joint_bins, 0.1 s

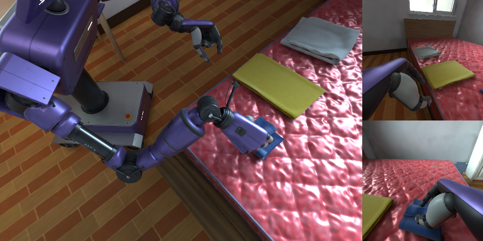R joints 65 20 -24 98 4 -82 85, 1070 -310 473, 46 38 -80, 65 -76 1, 19, tips 26 50 218, 27 114 220, 11 76 127, -17 70 115, -37 68 104. L joints 106 35 -82 128 32 -99 139, 835 111 575, 40 -43 -81, -74 -67 -1, 33, tips 26 -40 218, 27 -123 220, 11 -76 130, -17 -70 116, -37 -68 104. Torso joints 12. Camera 836 -744 1363, -16 48 -86, 99 8 -13

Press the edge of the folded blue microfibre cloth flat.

128 128 128 128 128 128 128 27 128 128 128 128 128 128 128 128 128 128 128 128 128 128 128 128 128 128 128 128 128 128 50 128 128 128 128 128 128 128 128 128 128 128 128 128 128 128 128
